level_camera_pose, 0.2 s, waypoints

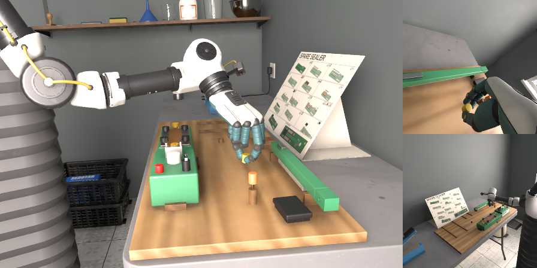R 83 232 655, 0 100 1, 69 0 -73, 10, tips 15 34 124, 23 59 126, 6 59 125, -10 42 57, -22 41 52. Base. Camera 315, -1 27 96, 100 5 0
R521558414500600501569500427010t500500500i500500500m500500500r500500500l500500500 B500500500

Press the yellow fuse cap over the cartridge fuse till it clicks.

R508551406500600501569501427000t501510497i499495498m500495498r500501500
